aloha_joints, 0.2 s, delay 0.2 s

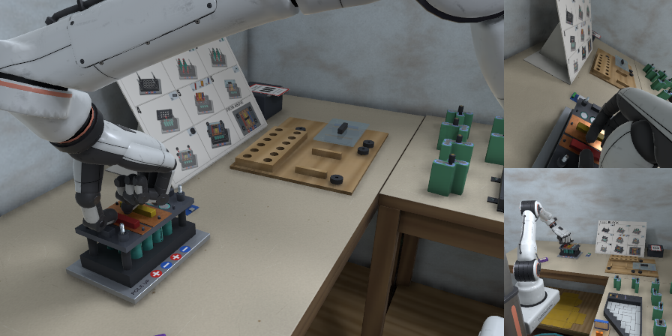R joints -23 31 82 -66 95 97, 675 108 89, 12 0 -99, 2 -100 0, 3, tips 24 49 155, 25 85 157, 9 62 96, -14 59 82, -31 57 75. Torso joints 395. Base. Camera 173 497 469, 51 -74 -44, -83 -56 0
[-0.404, 0.537, 1.432, -1.148, 1.658, 1.689, 0.02, 0.024, 0.049, 0.155, 0.025, 0.085, 0.157, 0.009, 0.062, 0.096, -0.014, 0.059, 0.082, -0.031, 0.057, 0.075, 0.395, 0.000, 0.000, 0.000]

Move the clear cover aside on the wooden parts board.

[-0.405, 0.536, 1.429, -1.149, 1.663, 1.685, 0.03, 0.024, 0.049, 0.155, 0.025, 0.085, 0.157, 0.009, 0.062, 0.096, -0.014, 0.059, 0.085, -0.031, 0.057, 0.077, 0.395, 0.000, 0.000, 0.000]
